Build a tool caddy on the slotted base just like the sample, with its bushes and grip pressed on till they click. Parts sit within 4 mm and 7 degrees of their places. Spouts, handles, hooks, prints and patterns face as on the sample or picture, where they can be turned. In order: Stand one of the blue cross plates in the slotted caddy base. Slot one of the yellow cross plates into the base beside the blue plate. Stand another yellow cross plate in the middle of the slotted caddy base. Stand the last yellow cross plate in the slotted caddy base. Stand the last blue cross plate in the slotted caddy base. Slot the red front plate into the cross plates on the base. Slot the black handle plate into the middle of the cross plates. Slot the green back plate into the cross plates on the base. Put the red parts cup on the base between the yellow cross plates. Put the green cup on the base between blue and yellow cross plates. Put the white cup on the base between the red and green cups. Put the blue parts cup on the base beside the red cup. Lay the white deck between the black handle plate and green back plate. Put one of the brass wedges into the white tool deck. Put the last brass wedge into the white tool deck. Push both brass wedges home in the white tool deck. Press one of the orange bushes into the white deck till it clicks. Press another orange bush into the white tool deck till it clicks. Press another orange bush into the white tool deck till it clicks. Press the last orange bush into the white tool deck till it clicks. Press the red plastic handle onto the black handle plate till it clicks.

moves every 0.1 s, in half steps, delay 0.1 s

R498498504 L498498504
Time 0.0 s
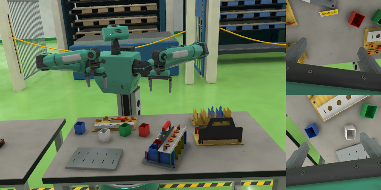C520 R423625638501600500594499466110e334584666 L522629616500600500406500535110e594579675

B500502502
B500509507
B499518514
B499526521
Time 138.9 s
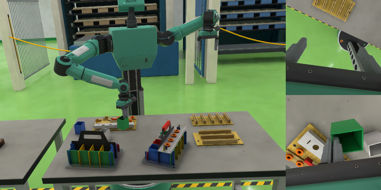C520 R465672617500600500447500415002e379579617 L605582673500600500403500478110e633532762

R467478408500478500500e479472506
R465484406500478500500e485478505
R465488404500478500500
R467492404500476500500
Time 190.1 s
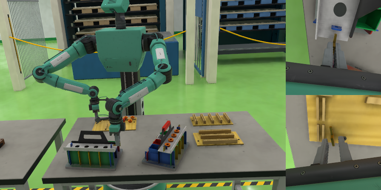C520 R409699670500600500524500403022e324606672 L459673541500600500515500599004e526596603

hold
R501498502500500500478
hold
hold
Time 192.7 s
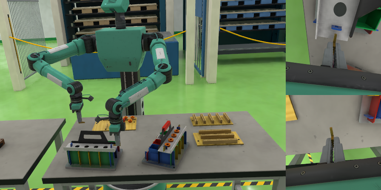C520 R396667598501600500501500400004e329580654 L459673541500600500515500599004e527596603

R483490400498510501500
R483494400498510501500
R484498402498510501500
R484504402498510501500
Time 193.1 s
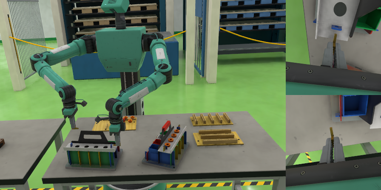C520 R391665572501600500493500400004e339581645 L459673541500600500515500599004e527596603

R484508405498508501500
R486516418498508501500
R488524433498506501500
R494526458498504501500
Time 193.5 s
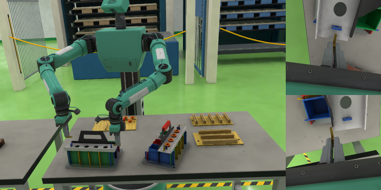C520 R388668555501600500487500401004e353586637 L459673541500600500515500599004e527596603

R498524482
R498514497
hold
hold
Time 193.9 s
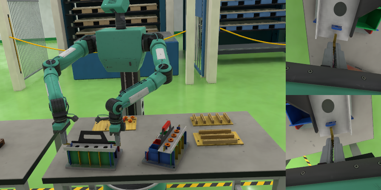C520 R388672550500600500486500401004e357588635 L459673541500600500515500599004e527596603

hold
hold
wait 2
R502496506
hold
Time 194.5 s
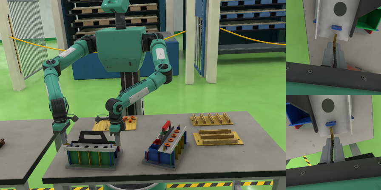C520 R388672551500600500486500401004e357588635 L459673541500600500515500599004e527596603

hold
hold
R503504501 L499502503499500498500
R503510498 L497508502
L495508503
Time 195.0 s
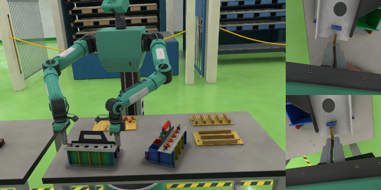C520 R388673550500600500486500401004e358589635 L459674541500600500515500599004e526597603

R501500502 L495504503499500498500
hold
hold
L501496502
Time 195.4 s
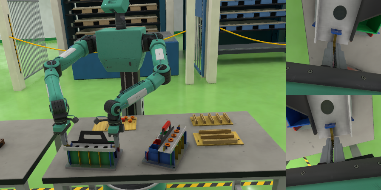C520 R388674550500600500486500401004e358589635 L458675541501600499515501599004e525597603

hold
R501496502499502498500
R506496501 L495498503
R511498502498500501500 L489498505501502502500
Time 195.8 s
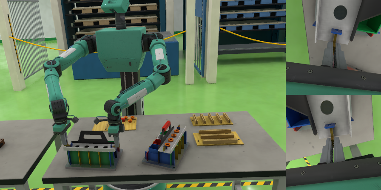C520 R388674550501600499485499401004e358589635 L457675541501600499515501599004e524597603

R514500503 L487498506
R513500501 L489498505500500500500
R513500501
hold
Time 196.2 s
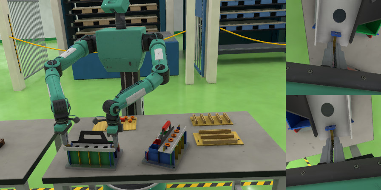C520 R389674550499600499485499401004e359589634 L457675541502600500515500599004e522597603

hold
R507498503499500498500 L495498503
R501498502499502498513 L499498503501500502513
R499496503 L501498504500500500500
hold
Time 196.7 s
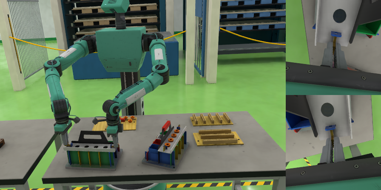C520 R389674549499600499484499401017e359589635 L456675541502600500515500599017e522597603

L502496503
hold
hold
hold
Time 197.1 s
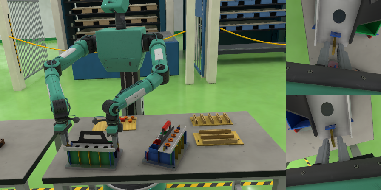C520 R389674550500600499484499401017e358589635 L456675541502600500516500599017e523597603

R488498503499498498500 L516498499502500506500
R477498506498498494500 L532498498501500512500
R476500507499498491500 L532502498501500512500
R478502507500498493500 L524506500500500510483
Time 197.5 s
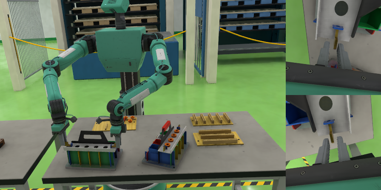C520 R385674550503600498485498401017e355589637 L461675540496600500516500599017e529598604

R485506506500498493500 L513506501
R491510504499500496483 L501502502501500502500
R495508503 L491498504
R502502503 L483498507
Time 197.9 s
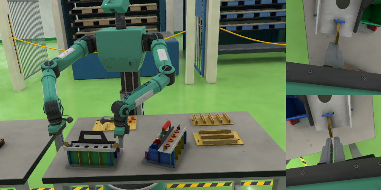C520 R383676550507600498486499401000e354591638 L462676540493600501516500599000e531599604

R509498503 L480496506e472496497
R516496502 L478496507e472496497
R523496499 L468496510e468500500
R531496499 L458498514
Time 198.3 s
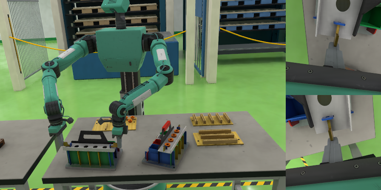C520 R383676550505600498485499401000e355591637 L461677540495600501515500599000e528598604

R539498500 L451494514
R546498500 L452494515
R550500500 L461494514
R555500499
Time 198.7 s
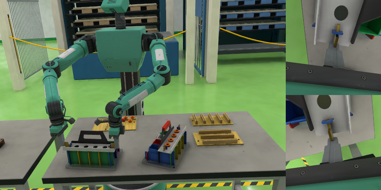C520 R386676550503600498485499401000e357591636 L457677541497600500514500599000e524598604

R556502501
R552502501
R547502502
hold
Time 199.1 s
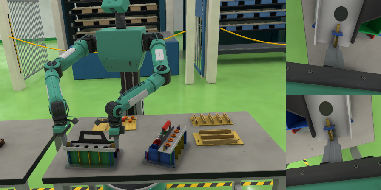C520 R388676549502600498485499401000e359591635 L458677541498600500514500599000e524598604

hold
R533502502500498493500 L477496508500502507500
R523500501499498496500 L492498506501500504500
R511500502499498498500 L504498502501500502500
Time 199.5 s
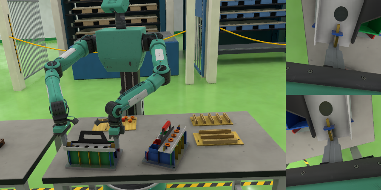C520 R389676549502600498485499401000e359591635 L458677541499600500514500599000e524598604

R497498502499500498500 L514498500
R488498503 L514498500
R485498506
R492498506500500500500
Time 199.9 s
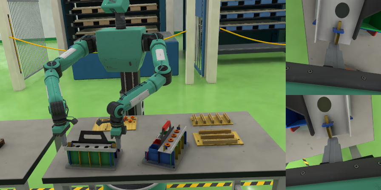C520 R387676549502600498485499401000e358591636 L460677540498600500514500599000e526598604

hold
hold
hold
R499478503 L502478503
R499456503 L502452503
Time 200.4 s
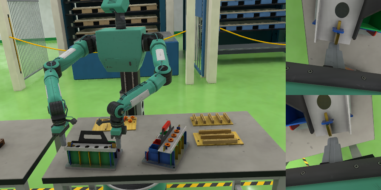C520 R386676550502600498485499401000e357590636 L460677540498600500514500599000e527598604

R501432504 L499422503e509462489
R502418506 L499406503e508454487
R501418504 L502406503e507456488
R501432504 L501420504
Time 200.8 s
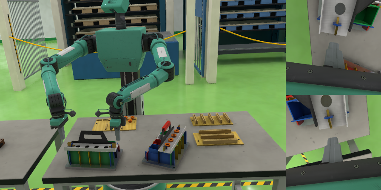C520 R386661550502600498485498401000e352581636 L460660540498600500514500599000e532588602

R502450503 L501442502
R501466502 L499462503
R499484503 L499482503
R499494503 L499492503
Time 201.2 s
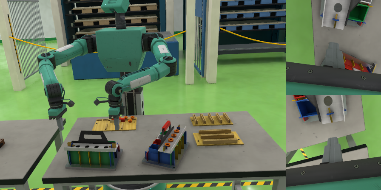C520 R386651550502600498485499401000e350577637 L460649541498600500514500599000e533585601

hold
hold
B500500501
B498499507
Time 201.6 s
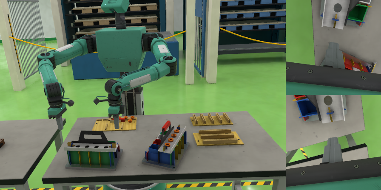C520 R386651550502600498485499401000e350577637 L460648541498600500514500599000e533584601

B495497517
B492494529
B489491540
B486489550
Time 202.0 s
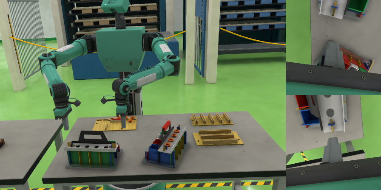C520 R400651547502600499493499400000e356577631 L474648544498600500506500600000e542584611

B483487559
B481486566
B480485571
B480484574
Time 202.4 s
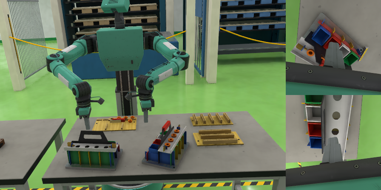C520 R432651547502600499513499401000e373577621 L506648559498600500486500599000e559584638

B480484575
B480484574
B480484572
B481485567
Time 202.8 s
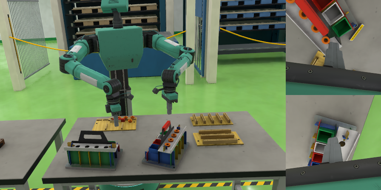C520 R468651555502600500536499407000e394577613 L537648583498600499464500593000e571585671

B483487560
L498498502 B486490551
B489492541
B492494530
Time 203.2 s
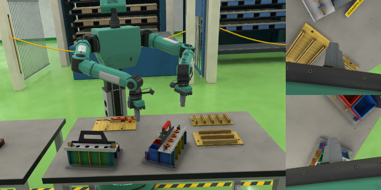C520 R494651566502600500551499414000e410577610 L557648605498600499448500586000e575585696

B495496518
B498498507
hold
hold
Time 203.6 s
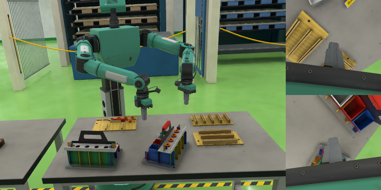C520 R497651567502600500553499415000e413577610 L559648608498600499446500584000e575585701

hold
hold
R493504523
R487514543
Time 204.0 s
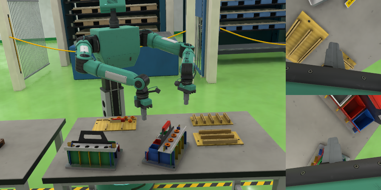C520 R496652570503600500553499415000e412577610 L559648608498600499446500584000e575584701

R481524564
R475528580500502500500
R474532590
R473534596500502502540
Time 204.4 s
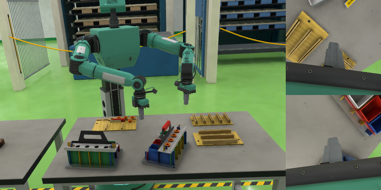C520 R492658585503600500552498415000e402579608 L559648608498600499446500584000e575585701

R475534594500502502540
R475534592500502500540
R473536594500502500525
R473536594
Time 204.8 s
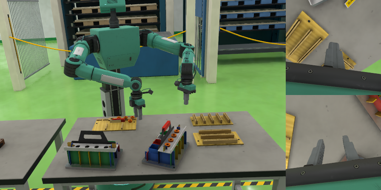C520 R486667605502600499551498414044e395583609 L559648608498600499446500584000e575585701

R475534594
R473534594502502502500e498518504
R476534592
R476536592
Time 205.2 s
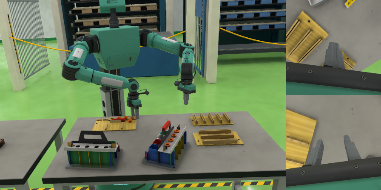C520 R481675626501600500550499413044e394587610 L559648608498600499446500584000e575584701

R474534592500502500500
R473534594
R476534592
R476534590500500502500
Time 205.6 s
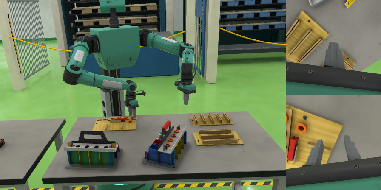C520 R475683646501600500549499413044e394595612 L559648608498600499446500584000e575584701

R479530580500502502500e519532510
R482524566e517528510
R486518549e511522507
R490512533
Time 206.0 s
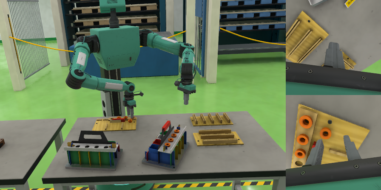C520 R471689661501600499548499412044e397601614 L559648608498600499446500584000e575585701

R494504517
hold
hold
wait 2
R498512502
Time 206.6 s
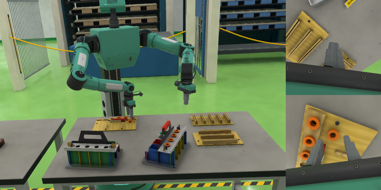C520 R471689663501600500548499412044e398602614 L559648608498600499446500584000e575585701

R498526502
R498532502
R498532502
R500526502
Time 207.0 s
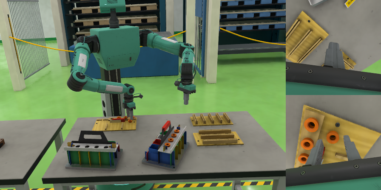C520 R470696663500600500548499412044e398606616 L559648608498600499446500584000e575585701

R500518504
hold
R500502502
R500498500500500500460
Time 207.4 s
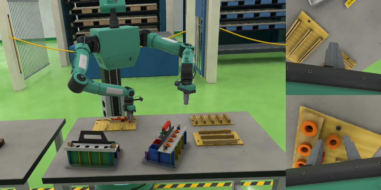C520 R470699663501600500548499412044e398608616 L559648608498600499446500584000e575585701

R498498502500500500460
R498498502500500500464
hold
hold
